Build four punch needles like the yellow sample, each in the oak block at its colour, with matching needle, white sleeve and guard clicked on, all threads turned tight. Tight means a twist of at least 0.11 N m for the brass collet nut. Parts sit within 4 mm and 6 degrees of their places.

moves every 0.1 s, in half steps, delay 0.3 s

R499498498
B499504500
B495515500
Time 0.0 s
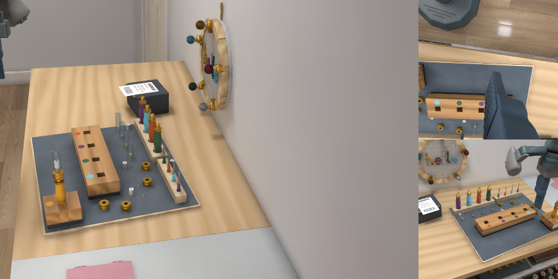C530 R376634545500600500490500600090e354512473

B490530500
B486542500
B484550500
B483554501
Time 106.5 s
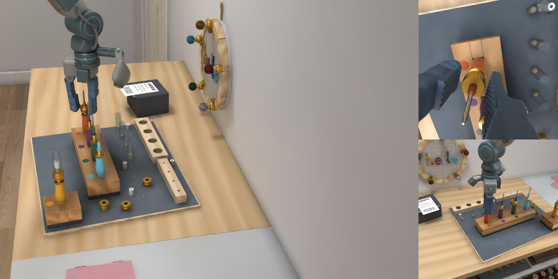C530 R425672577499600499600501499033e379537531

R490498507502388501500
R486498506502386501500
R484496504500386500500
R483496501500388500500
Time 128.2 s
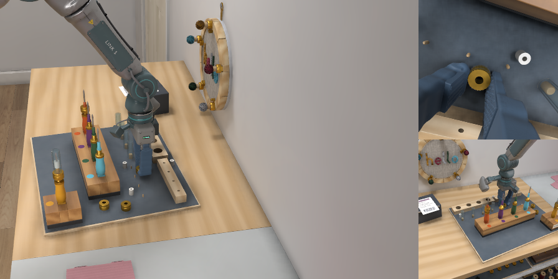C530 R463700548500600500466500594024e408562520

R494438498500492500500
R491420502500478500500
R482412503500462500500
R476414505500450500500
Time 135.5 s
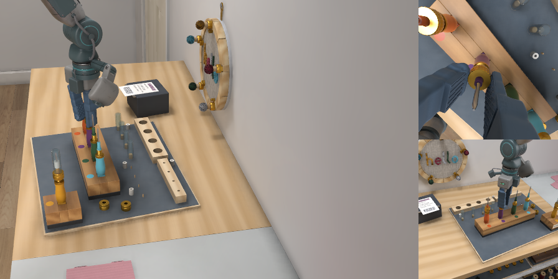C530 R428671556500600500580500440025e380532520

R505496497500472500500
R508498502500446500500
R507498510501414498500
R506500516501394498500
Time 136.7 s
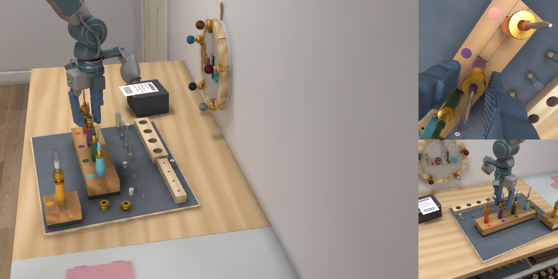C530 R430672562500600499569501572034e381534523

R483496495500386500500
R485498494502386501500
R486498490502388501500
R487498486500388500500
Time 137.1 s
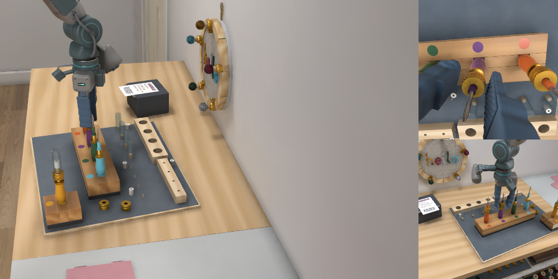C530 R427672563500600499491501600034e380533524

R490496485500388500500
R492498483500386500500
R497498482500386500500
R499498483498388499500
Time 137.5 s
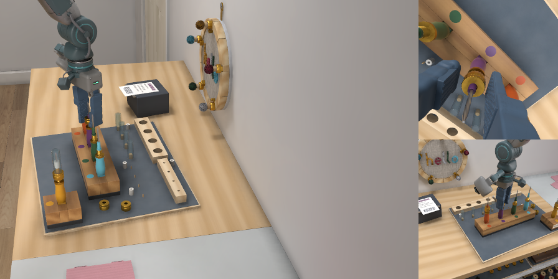C530 R424672561500600500414500550034e378532523

R503496484498388499500
R504498485498386499500
R508498486500386500500
R510498488500388500500
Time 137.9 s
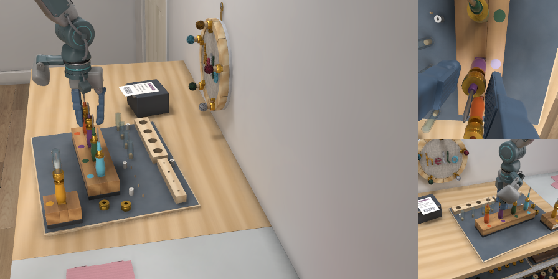C530 R423672558500600500405500469034e378531521

R513496491498388499500
R512498493498388499500
R513498498500390500500
R510498501500408500500
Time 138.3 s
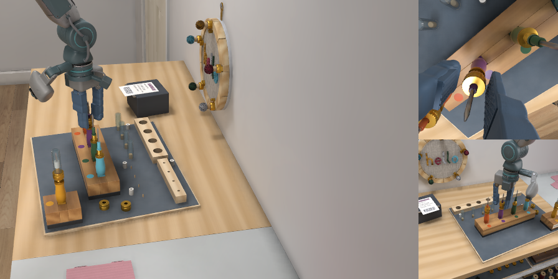C530 R425672556500600501451500413034e379531520

R505496504501436498500
R499496504501464498500
R498496501500486500500
hold
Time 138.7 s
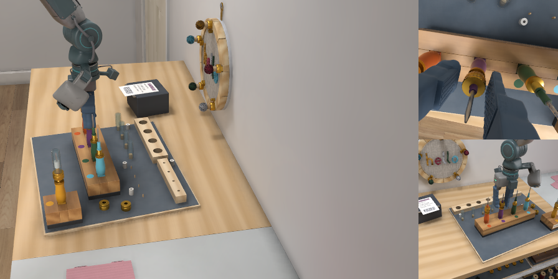C530 R428672555499600500533500405034e381532520

hold
R499498498501500498467
hold
hold
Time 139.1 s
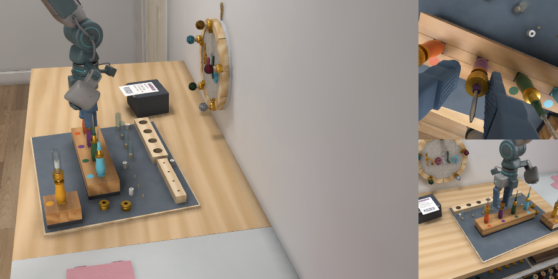C530 R428672556499600500543500410034e381532520

hold
R499496498500504500500
R497496497500520500500
R495496496500540500500
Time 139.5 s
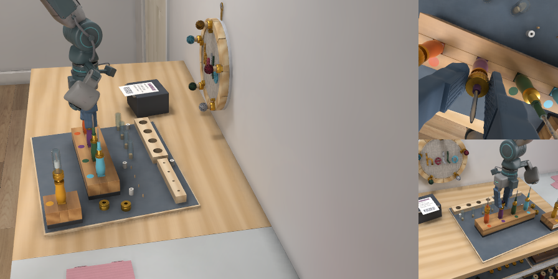C530 R428672556500600500543500410024e381532520

R490498497500572500500
R488498499500598500500
R487498500500608500500
R487498502502612501500
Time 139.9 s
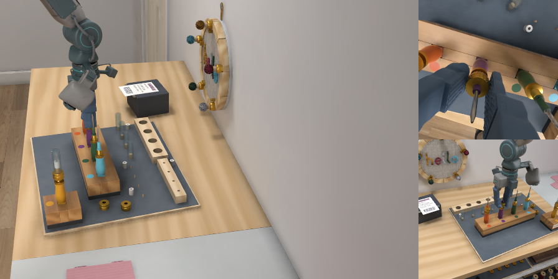C530 R428672556500600500522500402024e380532520

R488498505502614501500
R490498507502614501500
R491498508500612500500
R493498508500612500500
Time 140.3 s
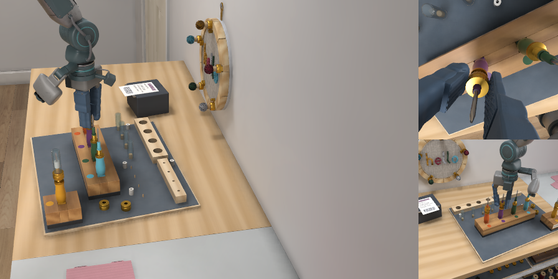C530 R425672556500600500444499417024e379532521

R497498510502614499500
R500498508502614499500
R502498509501612498500
R504498507501612498500
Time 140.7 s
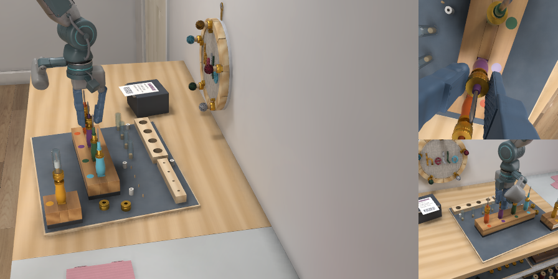C530 R424672559499600499401499487024e379532522

R507498506501614498500
R507498504502614499500
R508498502501614498500
R508498500501614498500
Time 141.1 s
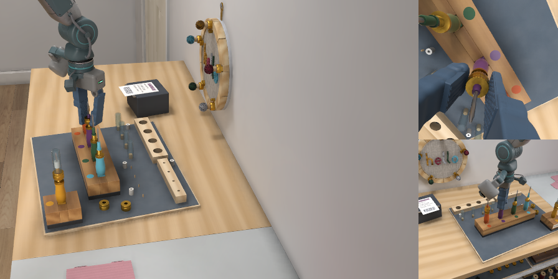C530 R425672561500600499425500566024e379533523

R509498498501612498500
R509498496500612500500
R510498495500614500500
R509498492500614500500
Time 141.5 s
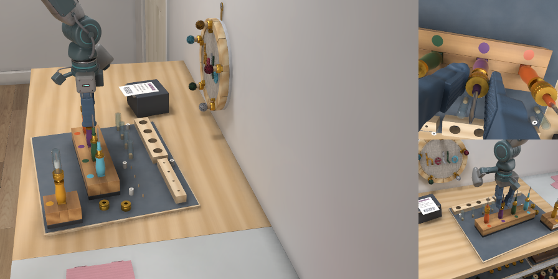C530 R427672562500600500500500600024e380534523

R505498489501612498500
R503496488501612498500
R502498486500614500500
R500498485500614500500
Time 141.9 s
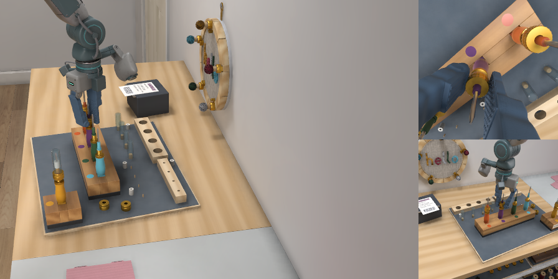C530 R429672561499600500575501566024e381534523

R498498487498610499500
R495498488498602499500
R496498491500578500500
R496498493500550500500
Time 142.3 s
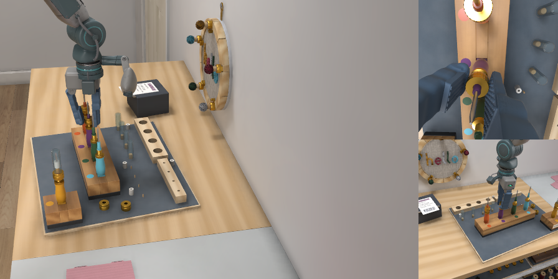C530 R430672558500600500599500487024e382533521

R497498495500524500500
hold
hold
hold
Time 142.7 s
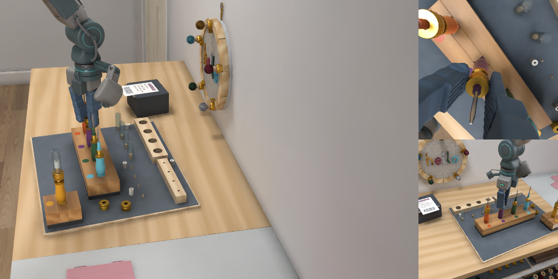C530 R429672557500600500582500442024e382533521

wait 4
R499498498498500499510
hold
hold
hold
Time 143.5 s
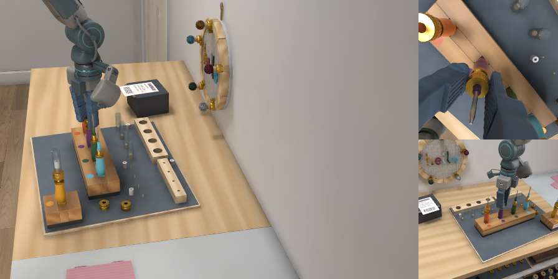C530 R429672557500600500580500440024e381533521

R501498498500490500500
R505498497500472500500
R508498500500446500500
R506496508502416501500
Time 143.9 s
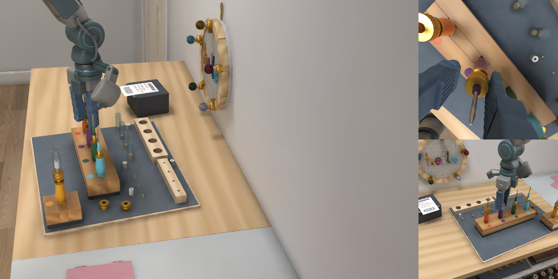C530 R430672557500600499582500442034e382533521

R500496513502396501500
R498496514501388498500
R494496513501386498500
R492498512500386500500
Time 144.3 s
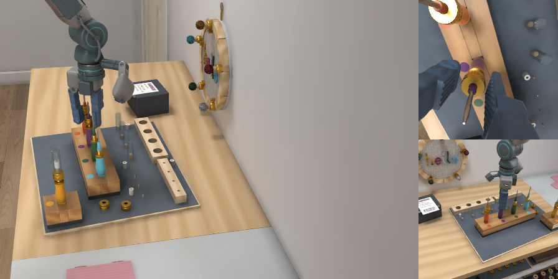C530 R431672558499600500599501485034e382534521

R489498509500386500500
R488498507500388500500
R484496504500388500500
R483496501502386501500
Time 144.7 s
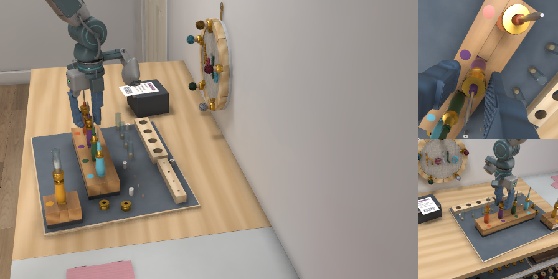C530 R430672562500600499576501565034e382535523

R484496499502386501500
R484498497500388500500
R483498493500388500500
R484498489500388500500
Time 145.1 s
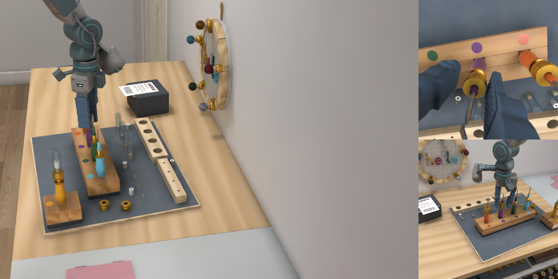C530 R427672563500600500491500600034e380534524

R487496486500386500500
R492496485499386502500
R494498484499388502500
R497498482500388500500
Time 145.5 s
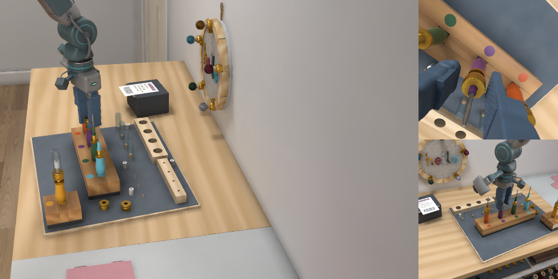C530 R424672561500600500419500559034e378532523

R499496483500386500500
R501496484498386499500
R504498485498388499500
R508498486500388500500
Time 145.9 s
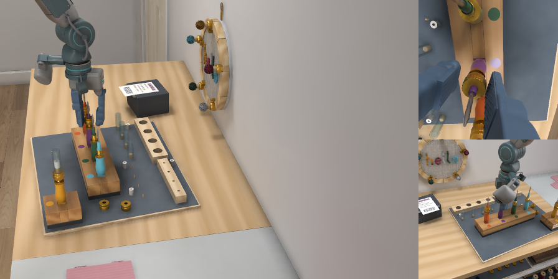C530 R423672558500600500401500489034e378532522

R510498488500386500500
R511498491500386500500
R512498495498388499500
R513498498498392499500
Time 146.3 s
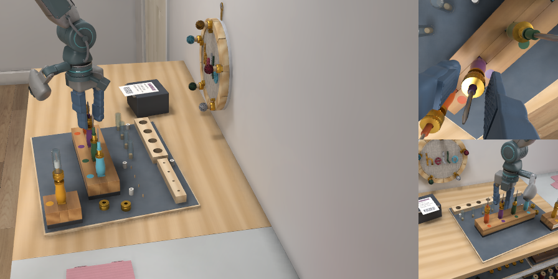C530 R425672555500600500451500413034e380531520

R510496501500410500500
R505496504501436498500
R501498502501464498500
R499498502500486500500
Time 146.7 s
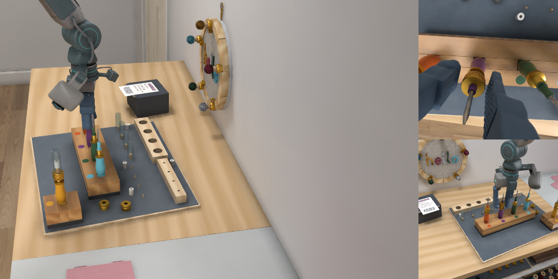C530 R428672555499600499520500402034e381532520

hold
hold
hold
R497496497501500498466
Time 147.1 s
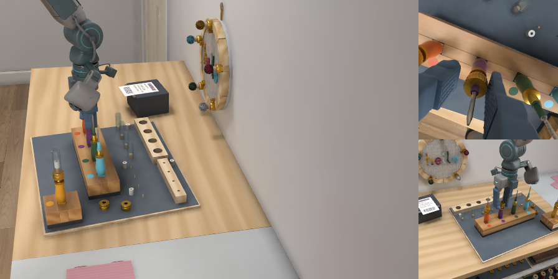C530 R429672556499600499543500410034e381533520

hold
hold
hold
hold
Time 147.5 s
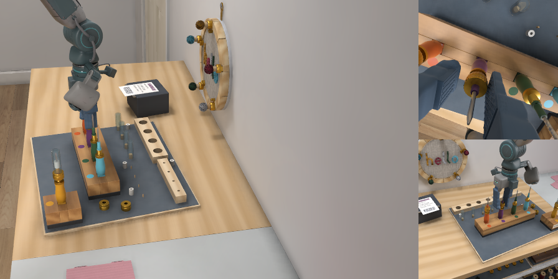C530 R428672556500600500542500409034e381533520

hold
R499498498500510500500
R497498497500528500500
R493498496500556500500
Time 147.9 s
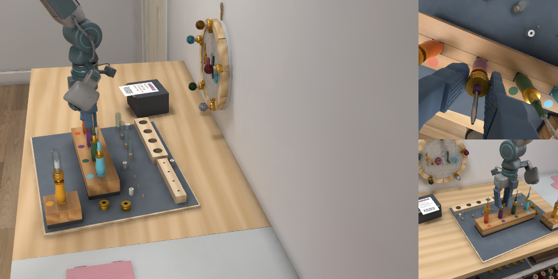C530 R428672556500600500542500409024e381532520

R490498497502586501500
R488498499502604501500
R487498500500610500500
R489498503500612500500
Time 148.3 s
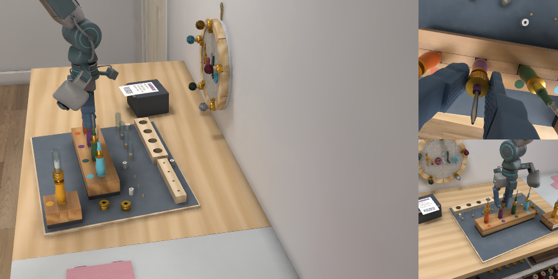C530 R427672556500600500503500400024e381532520

R488498505500614500500
R490498505502614501500
R491498508502614501500
R495498509502614501500
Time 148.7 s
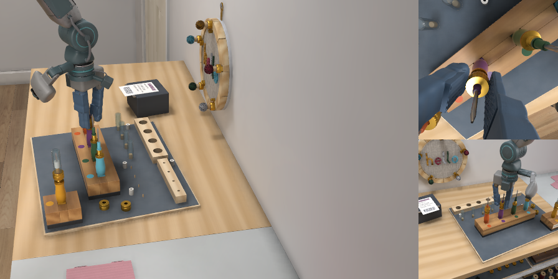C530 R425672557500600499428499431024e379532521

R497498510501614498500
R499498510501612498500
R502498509502612499500
R504498507502614499500
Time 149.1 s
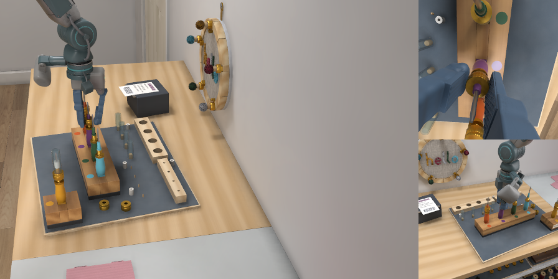C530 R424672559499600500400499498024e379532522

R505498506501614498500
R507498504501614498500
R508498502501614498500
R510498501500612500500
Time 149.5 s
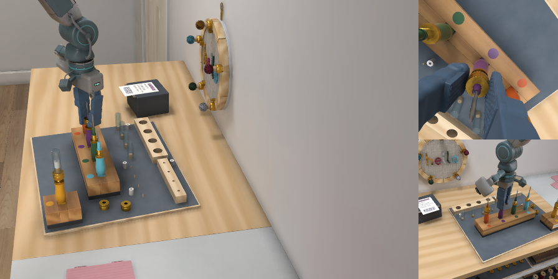C530 R425672561500600500441500580024e379533523

R511498499500612500500
R509498496501614498500
R508498494501614498500
R507498492501612498500
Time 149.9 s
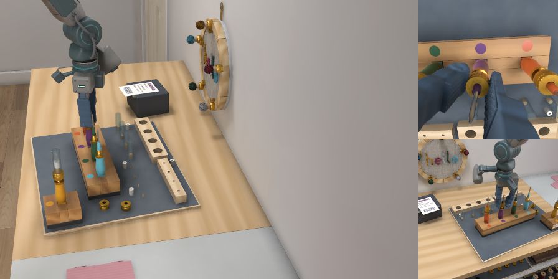C530 R427672562499600500510500599024e380534523

R507498490500612500500
R506498487500614500500
R502498486500614500500
R500498487499612498500
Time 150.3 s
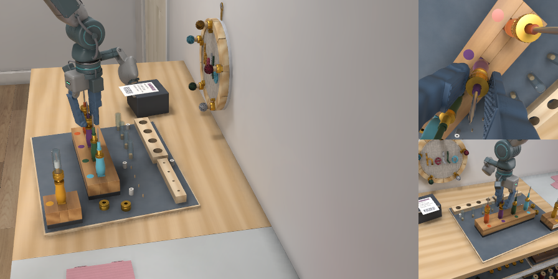C530 R429672560500600500587500549024e382534523

R497498489498608499500
R496498491500590500500
R496498491500564500500
R498498493500538500500
